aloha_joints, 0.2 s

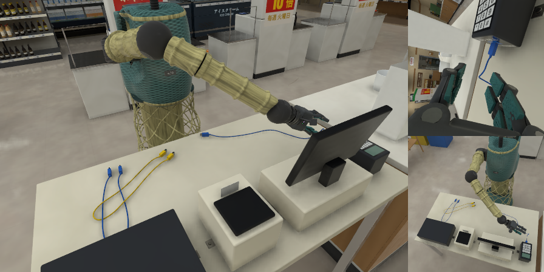R joints 108 -6 49 74 -139 21 161, 789 427 911, 4 89 -46, -3 -46 -89, 50. Torso joints 572. Base. Camera 1350 -311 1444, -75 32 -58, 41 91 -3
[1.887, -0.110, 0.861, 1.290, -2.418, 0.375, 2.814, 0.45, 0.572, 0.000, 0.000, 0.000]

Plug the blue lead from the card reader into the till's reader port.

[2.040, -0.168, 0.778, 1.337, -2.422, 0.405, 2.962, 0.54, 0.572, 0.000, 0.000, 0.000]
